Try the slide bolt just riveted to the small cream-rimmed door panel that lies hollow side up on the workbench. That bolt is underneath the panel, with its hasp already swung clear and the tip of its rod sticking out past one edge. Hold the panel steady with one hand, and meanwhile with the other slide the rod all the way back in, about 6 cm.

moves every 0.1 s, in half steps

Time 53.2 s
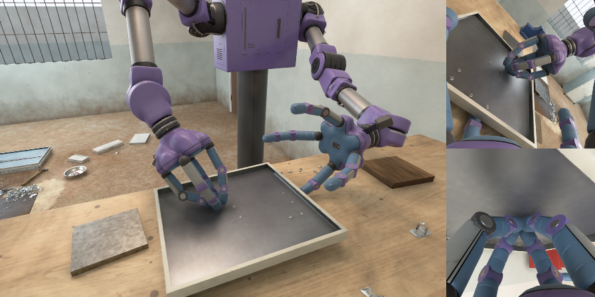C526 R493586361553577465584454527001t500493676i509504678m497514681r485499681 L538563367407507464494400497196t500610679i610500679m500388678r390500679

L507502508
L516504511m506511504
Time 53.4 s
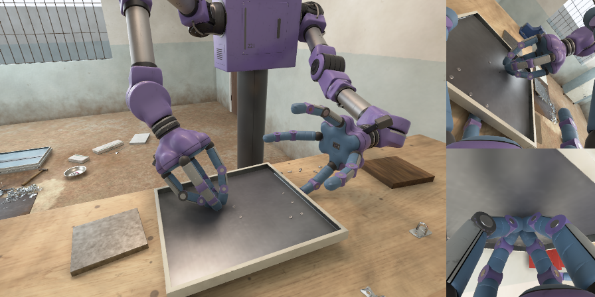C526 R493586361553577465584454527001t500493676i509504678m497514681r485499681 L539564368407506464495400497196t500610679i610500679m502390679r390500679

L521500508m504510503
L525498506
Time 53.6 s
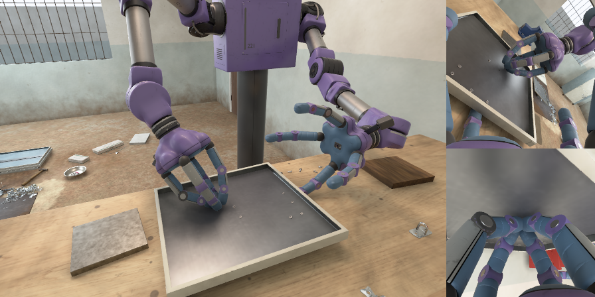C526 R493586361553577465584454527001t500493676i509504678m497514681r485499681 L541564370407504464496400498196t500610679i610500679m503393680r390500679

L525498503m501506502
L524500505
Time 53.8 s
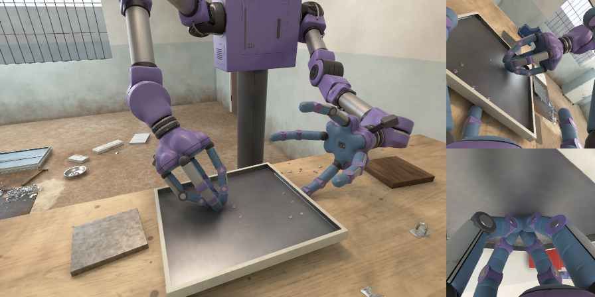C526 R493586361553577465584454527001t500493676i509504678m497514681r485499681 L543564370407504464496400498196t500610679i610500679m505394680r390500679

L522500506m499504501
L515502505m497498499
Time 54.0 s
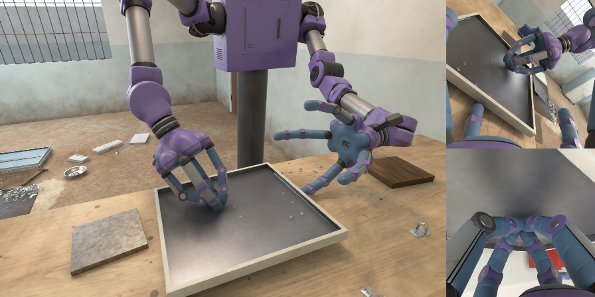C526 R493586361553577465584454527001t500493676i509504678m497514681r485499681 L546563371407504464496400499192t500610679i610500679m504398682r390500679

Lm496493498
L501504497m497493498
